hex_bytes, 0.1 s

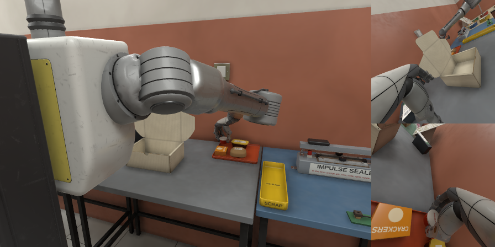R 194 419 1130, 14 97 19, -66 -5 75, 36, tips 14 25 134, 25 76 135, 7 78 135, -11 73 131. L -384 316 1024, 28 95 13, -86 30 -40, 104, tips 9 10 133, 25 -112 135, 6 -113 135, -12 -114 131. Base. Camera 1265, -1 28 96, 100 2 0

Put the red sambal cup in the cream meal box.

7CF811727800800800CD980080E7F58008008008007FF7F4800800800800800800800800800010800800800800800800800800800800800800800800800
